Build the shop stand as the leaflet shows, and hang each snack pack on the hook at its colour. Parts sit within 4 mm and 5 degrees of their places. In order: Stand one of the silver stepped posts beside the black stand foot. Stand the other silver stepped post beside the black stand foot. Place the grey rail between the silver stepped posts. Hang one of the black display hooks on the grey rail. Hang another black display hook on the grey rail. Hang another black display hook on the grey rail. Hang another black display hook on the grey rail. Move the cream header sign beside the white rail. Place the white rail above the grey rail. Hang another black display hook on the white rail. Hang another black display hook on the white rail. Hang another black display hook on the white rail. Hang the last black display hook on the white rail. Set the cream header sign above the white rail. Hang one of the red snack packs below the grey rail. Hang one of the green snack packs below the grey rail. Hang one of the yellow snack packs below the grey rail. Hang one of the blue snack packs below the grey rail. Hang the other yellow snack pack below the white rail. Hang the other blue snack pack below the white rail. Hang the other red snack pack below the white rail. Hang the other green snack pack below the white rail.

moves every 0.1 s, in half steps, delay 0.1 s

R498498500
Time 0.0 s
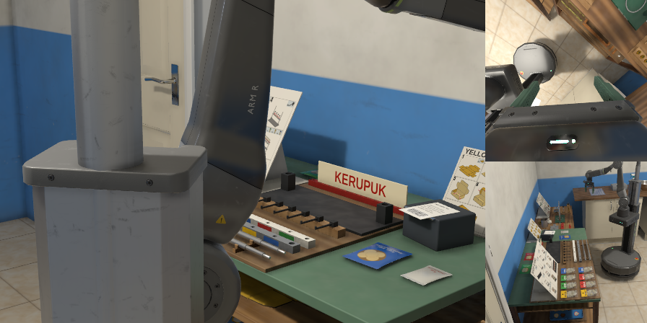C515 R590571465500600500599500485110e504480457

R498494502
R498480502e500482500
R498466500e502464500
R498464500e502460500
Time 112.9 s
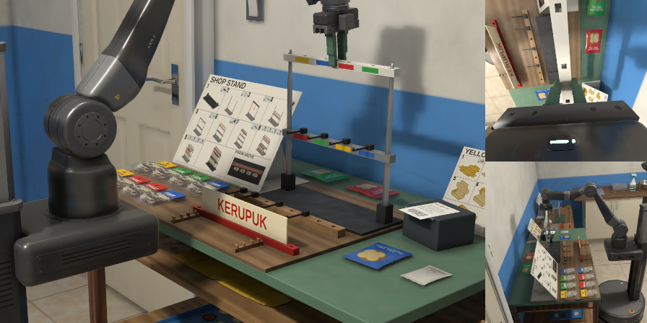C515 R554557703508600506577490563021e465491660

hold
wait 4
R498500500498500502500
R498502500495500503500
R500506500495500505500
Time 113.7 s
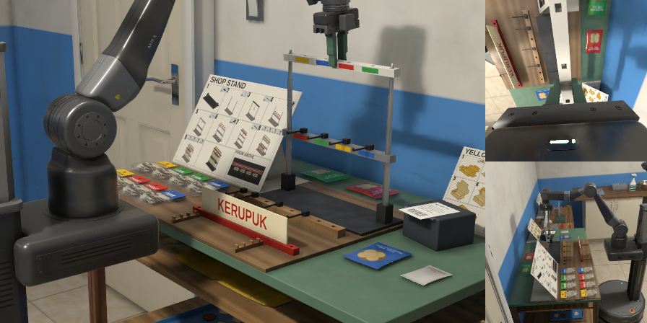C515 R554557703507600505577491563021e466492660

R500510500495500507500
R500512500495500507500
R502514502495500507500
R502518502495500505500
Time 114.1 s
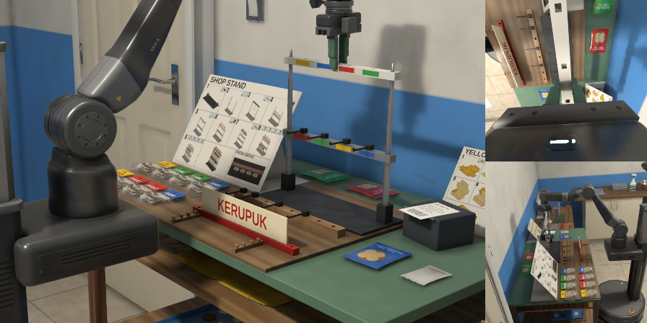C515 R554560703502600501577498563021e470496663

R502520502495500503500
R500516500
R498512498
R494514497
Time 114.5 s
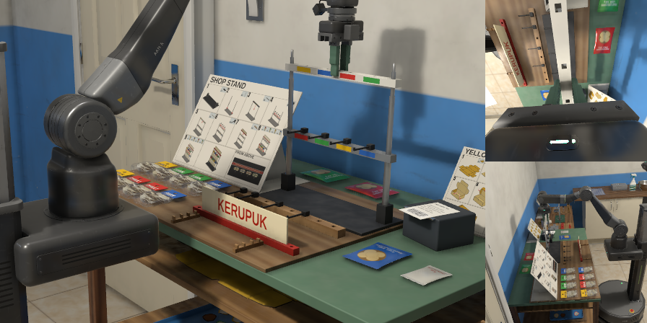C515 R555564704499600498577502563021e472498665

R495516495
R494514497500500502500
R496512497497500504500
R498508498495500503500
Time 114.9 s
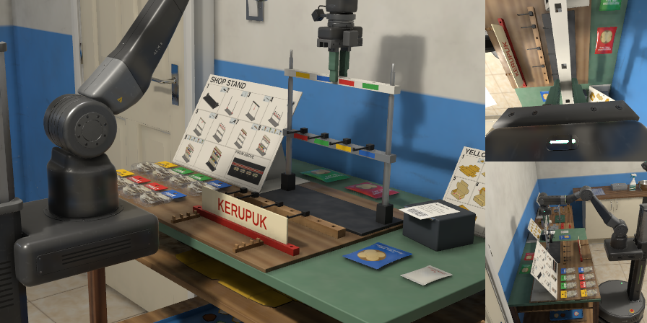C515 R554568703498600498577503563021e472498665

R498504500497500504500
R498502500
hold
hold
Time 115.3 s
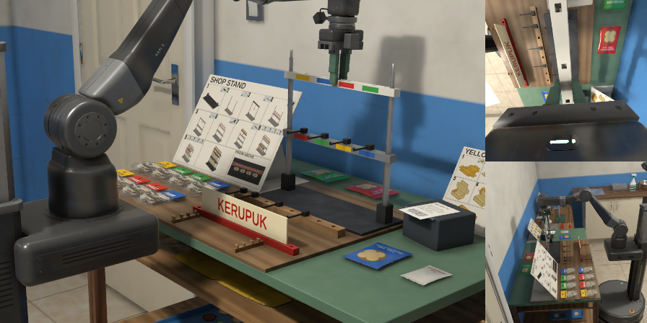C515 R555569703496600496577505563021e473499666

R498502500500500500513
hold
hold
hold
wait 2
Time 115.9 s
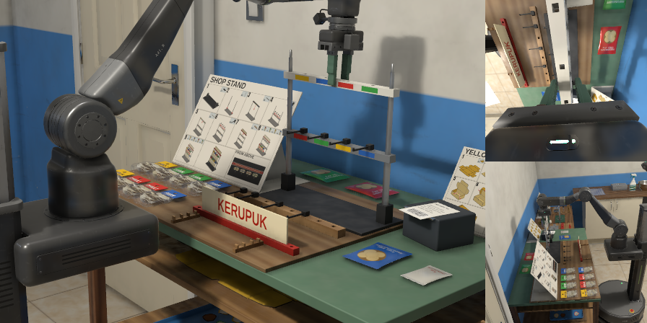C515 R555569703496600496577505563034e474500666

hold
hold
R498488498
R496478497500500500494
R494464499500502500500
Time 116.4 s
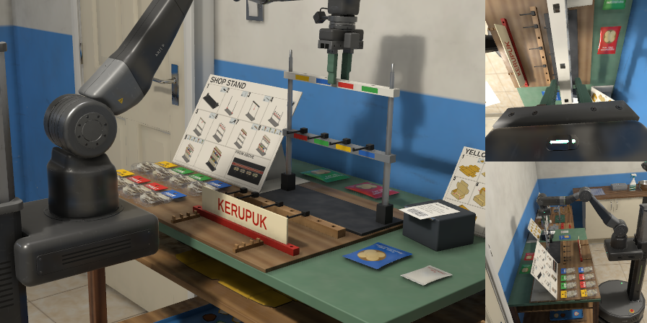C515 R555567703496600496577505563034e473499666

R488454502500504500500
R473460506500510500500
R454476510500520500500
R437492516500528498500
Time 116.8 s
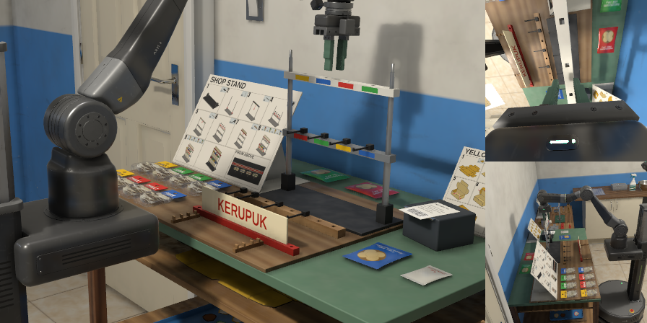C515 R549559705496600497583505556028e469495665

R425504518498532498500
R419510519498534498500
R421514519500536498500
R427526516500536498500
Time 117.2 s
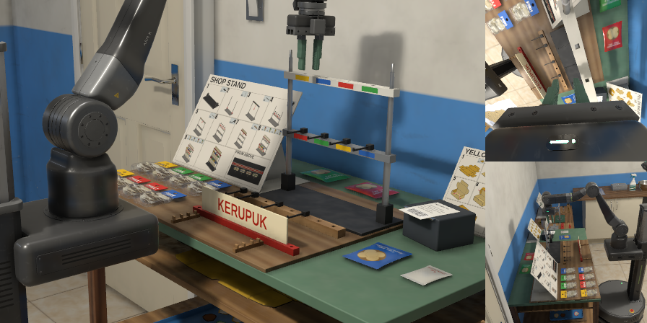C515 R532561709497600497594504533028e457487662

R438540514500536498500
R450556511500536500500
R460568509500538500500
R465576507500538498500
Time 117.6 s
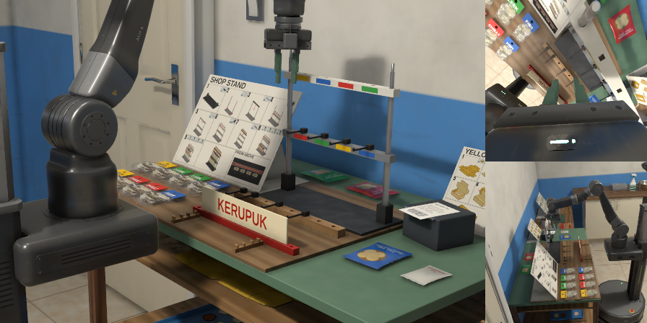C515 R522571712497600497600503509028e452485662

R465576507500536498500
R465576507502536498500
R467578507502536498500
R467578506500536498500
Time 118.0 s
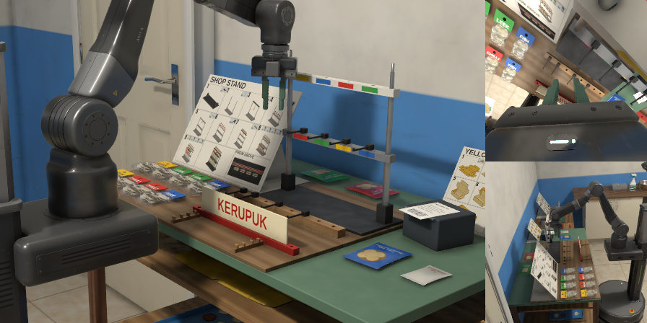C515 R515589714498600498598501481028e451486665

R467578507500538498500
R467578507500538498500
R467578507502536498500
R465576507502536498500
